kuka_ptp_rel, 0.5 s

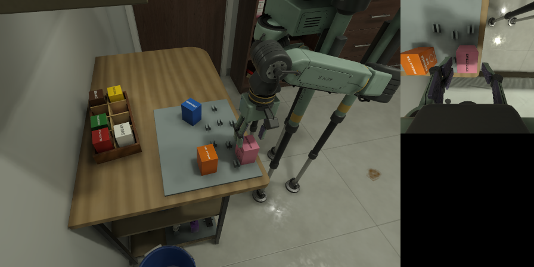R joints -119 97 67 123 71 105 -97, 426 317 915, 0 0 -100, -100 1 0, 63. Torso joints 580. Base. Camera 681 687 1410, -17 -64 -75, -97 26 1

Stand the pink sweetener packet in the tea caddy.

PTP_REL {A1 -0.25, A2 -0.44, A3 0.60, A4 0.40, A5 0.57, A6 -0.56, A7 0.13}
